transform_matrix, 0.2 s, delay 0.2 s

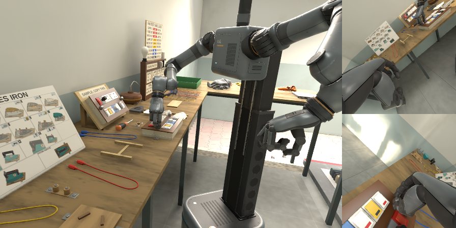R 471 -10 68, -1 0 -100, 45 89 -1, 10, tips 16 31 123, 24 57 125, 6 58 125, -14 42 57. L 349 608 201, 0 -1 -100, -77 64 -1, 11, tips 17 -27 108, 26 -66 109, 6 -44 75, -13 -40 67. Base. Camera 818 998 463, -36 -88 -30, -93 36 6
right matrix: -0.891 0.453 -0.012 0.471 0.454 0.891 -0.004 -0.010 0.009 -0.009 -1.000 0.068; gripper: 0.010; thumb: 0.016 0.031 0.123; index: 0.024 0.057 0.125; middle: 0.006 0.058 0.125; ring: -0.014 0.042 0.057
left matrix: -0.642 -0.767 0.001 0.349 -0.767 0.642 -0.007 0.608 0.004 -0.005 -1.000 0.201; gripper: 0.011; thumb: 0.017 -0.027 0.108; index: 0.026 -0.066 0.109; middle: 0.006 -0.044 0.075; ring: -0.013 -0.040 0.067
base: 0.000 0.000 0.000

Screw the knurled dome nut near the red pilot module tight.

right matrix: -0.203 0.979 -0.009 0.472 0.979 0.203 -0.008 -0.012 -0.006 -0.011 -1.000 0.068; gripper: 0.000; thumb: 0.020 0.058 0.113; index: 0.023 0.042 0.118; middle: 0.006 0.045 0.118; ring: -0.013 0.042 0.056
left matrix: -0.642 -0.767 0.002 0.349 -0.767 0.642 -0.005 0.607 0.003 -0.005 -1.000 0.201
base: 0.000 0.000 -0.001
